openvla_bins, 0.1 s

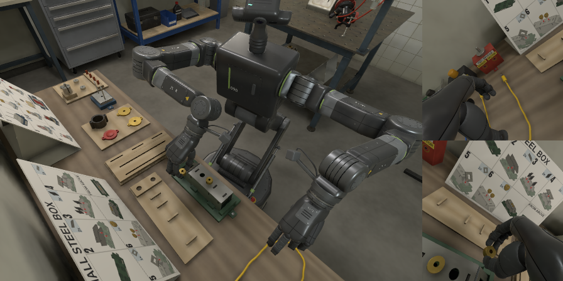R -91 97 766, -5 67 74, -75 47 -47, 17, tips 15 31 124, 23 63 125, 6 64 125, -10 42 56, -22 42 51. L 182 236 596, -4 66 75, 71 -51 49, 66, tips 15 -6 124, 24 -87 126, 6 -88 125, -10 -40 66, -21 -40 59. Base. Camera 1598, 4 -66 -75

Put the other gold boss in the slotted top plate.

141 128 130 128 128 128 5 128 128 128 128 128 128 128 128 128 128 128 128 128 128 128 128 128 128 128 128 128 175 128 128 128 128 128 128 128 128 128 128 128 128 128 128 128 128 128 128
